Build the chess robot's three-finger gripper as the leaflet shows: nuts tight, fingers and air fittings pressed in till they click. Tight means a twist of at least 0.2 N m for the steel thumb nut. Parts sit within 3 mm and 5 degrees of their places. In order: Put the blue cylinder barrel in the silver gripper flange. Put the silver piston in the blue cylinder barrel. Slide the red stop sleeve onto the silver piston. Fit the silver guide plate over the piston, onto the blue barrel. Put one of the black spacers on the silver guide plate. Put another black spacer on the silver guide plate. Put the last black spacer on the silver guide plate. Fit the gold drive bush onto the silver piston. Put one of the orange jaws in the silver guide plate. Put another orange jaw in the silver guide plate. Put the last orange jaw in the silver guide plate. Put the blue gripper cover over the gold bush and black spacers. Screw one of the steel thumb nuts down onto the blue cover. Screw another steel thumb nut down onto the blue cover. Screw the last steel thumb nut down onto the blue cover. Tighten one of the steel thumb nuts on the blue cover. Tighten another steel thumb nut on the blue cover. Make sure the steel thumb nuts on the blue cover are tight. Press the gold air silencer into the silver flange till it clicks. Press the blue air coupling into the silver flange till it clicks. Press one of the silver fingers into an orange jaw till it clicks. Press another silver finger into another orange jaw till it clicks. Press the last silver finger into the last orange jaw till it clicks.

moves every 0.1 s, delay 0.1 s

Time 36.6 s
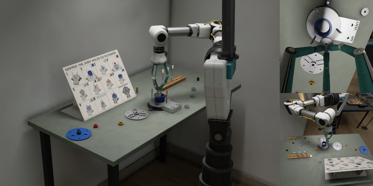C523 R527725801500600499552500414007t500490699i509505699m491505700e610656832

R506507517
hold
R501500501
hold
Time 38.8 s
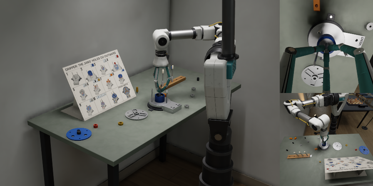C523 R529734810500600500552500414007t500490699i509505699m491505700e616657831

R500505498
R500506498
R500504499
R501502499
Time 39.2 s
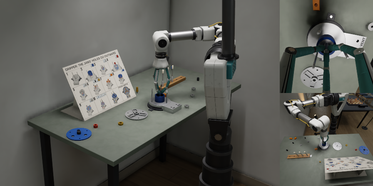C523 R529737809500600500552500414007t500490699i509505699m492505699e615658831

hold
hold
R500499499
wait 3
Rt500505498i493497498m506497498
Rt500501500i499499500m501499500
Rt500499500i501500500m499500500
Rt500498500i501500500m499500500
Rt500498500i501501500m498501500
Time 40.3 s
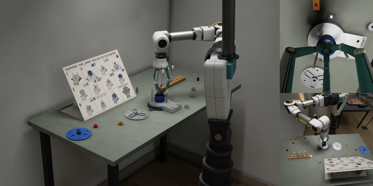C523 R529737810500600500552500414010t500489699i510506700m490506700e615658831

Rt500497500i502501500m498501500
Rt500493500i506504499m494504499
Rt500493500i506504499m494504499
Rm495503500
Ri502501500
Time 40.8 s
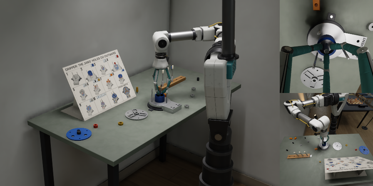C523 R529737810500600500552500414023t500481699i516509699m485509699e615658831

R501495498
R501487498
R497477495
R489466490500499500500
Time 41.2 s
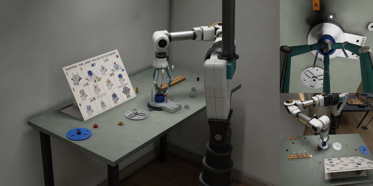C523 R529736809500600500552500414027t500480699i517510699m483510700e615658831

R479464481500498500500
R466475471500497500500
R457490463500496500500
R452503459500496500500
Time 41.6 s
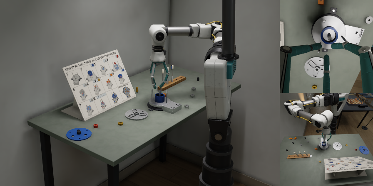C523 R523726805500600500553500415027t500480699i517510699m483510700e608656832

R451510459500496500500e436501495
R452513458500496500500e438501492
R452514459500495501500
R452514459500495501500
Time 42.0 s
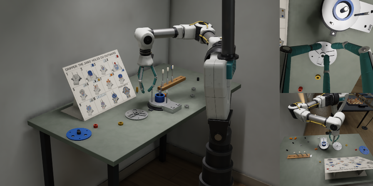C523 R506728791501600500557499418027t500480699i517510699m483510700e585656831

R452514459500495501500
R451513458500495501500
R452514458500495501500
R452514458500495501500
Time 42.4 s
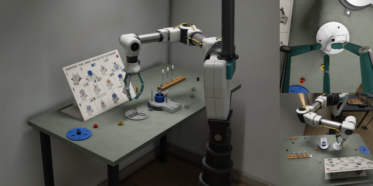C523 R489733778501600500562499422027t500480699i517510699m483510700e563658826

R452514459500495501500
R451513459500495501500
R452513459501495501500e452506463
R452513459501496501500e454505460
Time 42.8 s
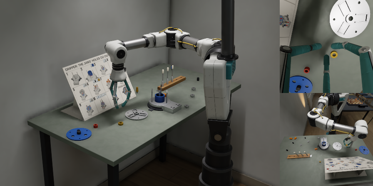C523 R472738764501600500567499426027t500480699i517510699m483510700e544661815

R453514459501496501500
R453514460500496501500
R458515464500496501500
R467515471
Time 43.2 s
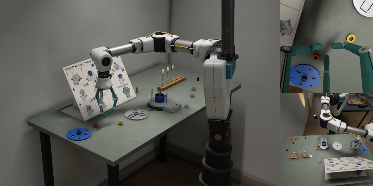C523 R455744751501600500571500429027t500480699i517510699m483510700e528663800

R478514480
R489508489
hold
hold
